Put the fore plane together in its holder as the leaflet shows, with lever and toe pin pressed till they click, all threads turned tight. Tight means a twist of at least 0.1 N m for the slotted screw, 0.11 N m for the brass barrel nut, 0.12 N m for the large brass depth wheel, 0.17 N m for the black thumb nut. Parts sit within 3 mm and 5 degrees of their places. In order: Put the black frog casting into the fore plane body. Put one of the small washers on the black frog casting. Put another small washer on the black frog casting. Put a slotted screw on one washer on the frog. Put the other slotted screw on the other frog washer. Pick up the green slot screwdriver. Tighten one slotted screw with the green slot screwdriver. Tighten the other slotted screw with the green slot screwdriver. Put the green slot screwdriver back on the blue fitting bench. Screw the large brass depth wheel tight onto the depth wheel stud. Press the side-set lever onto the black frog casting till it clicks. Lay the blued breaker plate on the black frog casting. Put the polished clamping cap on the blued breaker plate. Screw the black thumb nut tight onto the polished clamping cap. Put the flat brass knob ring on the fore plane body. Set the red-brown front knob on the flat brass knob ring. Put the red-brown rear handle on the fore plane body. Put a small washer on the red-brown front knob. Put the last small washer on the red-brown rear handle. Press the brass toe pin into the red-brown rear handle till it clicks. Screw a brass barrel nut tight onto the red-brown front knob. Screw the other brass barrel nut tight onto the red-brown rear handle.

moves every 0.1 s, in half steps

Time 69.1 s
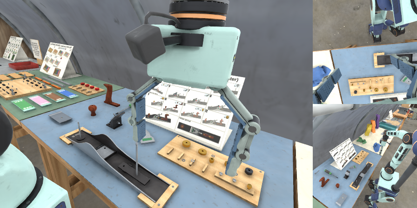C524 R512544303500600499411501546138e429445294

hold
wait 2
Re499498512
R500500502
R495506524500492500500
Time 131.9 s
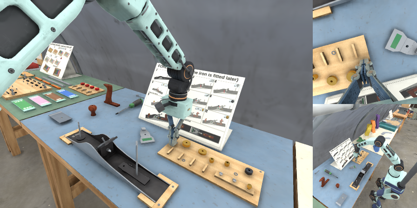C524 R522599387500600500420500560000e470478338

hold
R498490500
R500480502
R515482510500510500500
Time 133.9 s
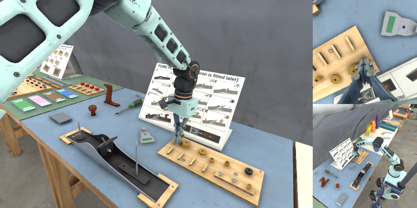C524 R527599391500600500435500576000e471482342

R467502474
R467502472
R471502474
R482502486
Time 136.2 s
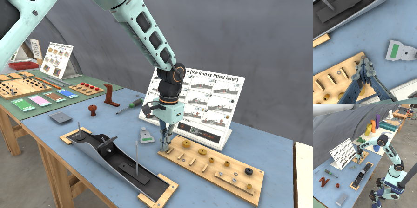C524 R513599379500600501433499575000e464471335

R498500498500502500500
R495500495500504500500
R493500493500504500500
R493500493500504500500
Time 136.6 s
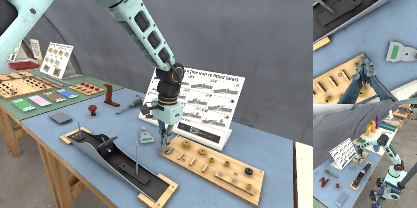C524 R512599378500600501435499576000e463471334

R493500493500504500500
R495500495500504500500
hold
hold
R500502500
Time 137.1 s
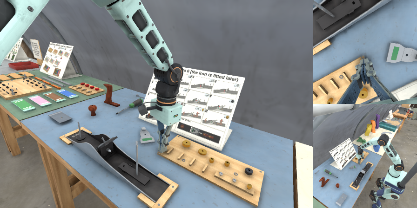C524 R511599377500600501437499578000e462470334

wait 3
R502500502
R505498505
hold
hold
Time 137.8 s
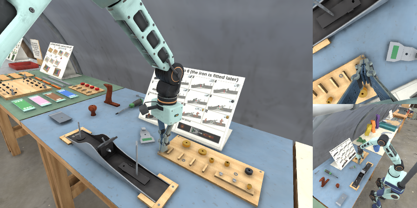C524 R512599378500600501437500578000e462470334

hold
R502488500500500500522
R502476502
R500462502500504504500
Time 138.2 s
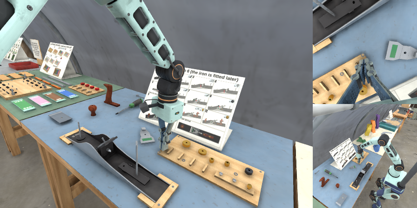C524 R512596378500600501437499578005e462469333

R498456500497510512500
R497466494490528529500
R493486489485544544500
R491502489480550552500
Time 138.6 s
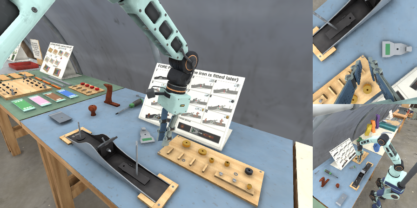C524 R511589377480598496454495589022e468472333

R489512489475548553500
R491526493479534538500
R495538495487520521500
R496526498495508509500
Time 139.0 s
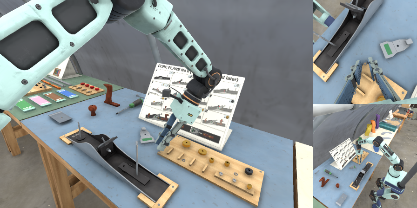C524 R510594375452587491481500598022e481486339

R500510500500502504500
hold
hold
R496508498e493502505
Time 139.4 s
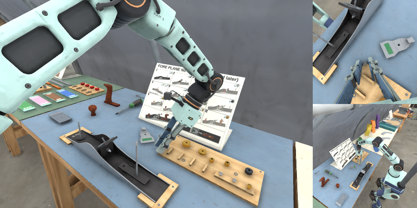C524 R510595375451587491482500598022e482488339

R493514495
R490516497
R494512499
R496508500
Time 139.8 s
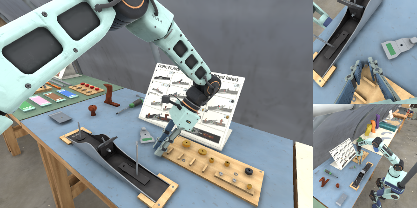C524 R508598374451587491482500598022e482488340

R498502500
hold
hold
R500500500500500500488
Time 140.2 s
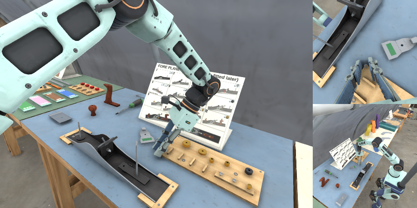C524 R508599374451587491481500598022e481488340

hold
hold
hold
R502498500500500500497
